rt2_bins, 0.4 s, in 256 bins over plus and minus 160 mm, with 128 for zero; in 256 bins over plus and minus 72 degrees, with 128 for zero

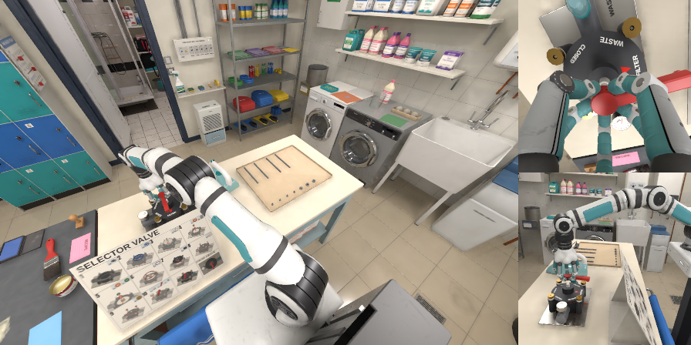R 725 236 165, -2 -7 -100, -30 95 -6, 27, tips 0 -22 144, 21 -8 144, 12 18 144, -12 17 144, -21 -7 144. Base. Head -33 44. Camera 12 144 856, 59 -40 -70, -55 -83 0

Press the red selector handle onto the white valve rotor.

0 128 128 119 128 128 128 236 128 126 130 130 128 130 129 130 130 127 130 130 126 127 130 128 128 128 128 128
